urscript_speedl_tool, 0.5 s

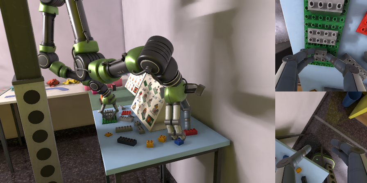R 118 259 508, 16 98 -13, -56 -1 -83, 52, tips 0 -35 145, 12 34 146, -12 34 146. L -209 464 1146, -6 100 -2, 98 6 17, 25, tips 0 19 144, 12 -23 146, -12 -23 146. Base. Camera 492, -2 26 97, 100 6 0

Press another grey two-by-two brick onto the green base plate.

speedl(in_tool([0.001, -0.001, 0.001, 0.00, 0.00, 0.00]), a=5) # right
rq_move(149) # right
set_thumb([0.000, 0.000, 0.000]) # right
set_index([0.000, 0.000, 0.000]) # right
set_middle([0.000, 0.000, 0.000]) # right
speedl(in_tool([0.000, 0.000, -0.021, -0.02, 0.02, 0.00]), a=5) # left
rq_move(197) # left
set_thumb([0.000, 0.052, 0.019]) # left
set_index([0.000, -0.043, 0.013]) # left
set_middle([0.000, -0.045, 0.013]) # left
set_base([0.000, 0.000, 0.000])
